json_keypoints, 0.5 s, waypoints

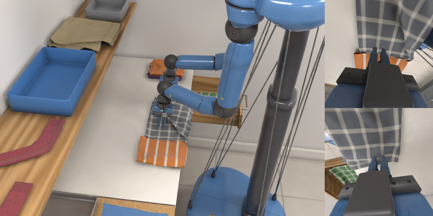R 454 -130 824, 7 1 -100, 98 19 7, 13. L 409 100 824, 7 1 -100, -98 -19 -7, 12. Base. Camera -54 1507 2083, 24 -75 -62, -95 -32 2
{"right": {"points": [444.7, -131.5, 944.0, 437.5, -133.4, 823.1, 469.5, -127.0, 825.5]}, "left": {"points": [400.2, 97.9, 943.7, 392.8, 96.5, 822.8, 424.6, 102.7, 825.2]}, "base": [0.0, 0.0, 0.000]}

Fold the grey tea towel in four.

{"right": {"points": [469.2, -114.7, 919.8, 455.3, -117.9, 799.6, 487.5, -111.6, 800.2]}, "left": {"points": [414.3, 103.5, 919.9, 399.8, 100.8, 799.7, 431.7, 107.0, 800.2]}, "base": [-0.1, 0.1, 0.000]}
